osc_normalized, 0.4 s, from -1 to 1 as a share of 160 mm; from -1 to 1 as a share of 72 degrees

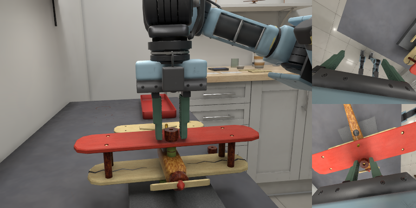R 545 -117 145, 0 0 -100, -95 31 0, 31. L 445 169 202, 0 0 -100, 0 -100 0, 110. Base. Camera 713 254 288, -35 -91 -22, -93 36 -3

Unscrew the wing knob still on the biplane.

[0.001, -0.002, -0.001, 0.000, 0.000, 0.010, 1.00, 0.000, 0.000, 0.000, 0.000, 0.000, 0.000, -1.00, 0.000, 0.000, 0.000]
